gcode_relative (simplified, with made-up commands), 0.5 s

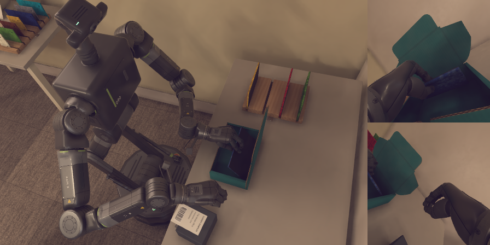R 546 -259 204, 48 13 -87, 75 44 49, 0, tips 15 41 124, 23 50 125, 6 50 125, -10 41 60, -22 40 55. L 542 -9 91, 68 3 -74, -73 -13 -67, 2, tips 14 -33 125, 24 -49 125, 6 -52 124, -10 -43 56, -22 -42 51. Base. Camera 669 -573 1174, -30 47 -83, 93 36 -12

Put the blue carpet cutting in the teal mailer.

T2 G91 G1 X-10.0 Y0.4 Z-7.4 A0.1 B2.2 C0.0 S1.6
T2 M100 (thumb) -5.7 23.0 7.4
T2 M100 (index) 1.8 -6.1 2.1
T2 M100 (middle) 0.4 -6.7 2.7
